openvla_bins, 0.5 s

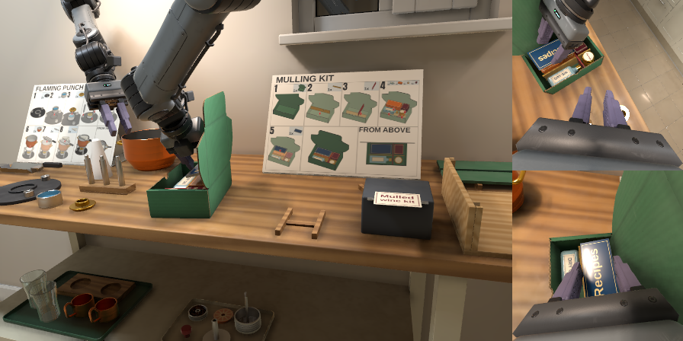R -130 -26 919, 30 54 78, 95 -21 -22, 57. L -327 -101 908, 41 88 -24, -80 22 -56, 25. Base. Camera 336, -6 -95 -30

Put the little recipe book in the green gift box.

129 138 132 128 128 128 195 128 128 128 128 128 128 67 128 128 128
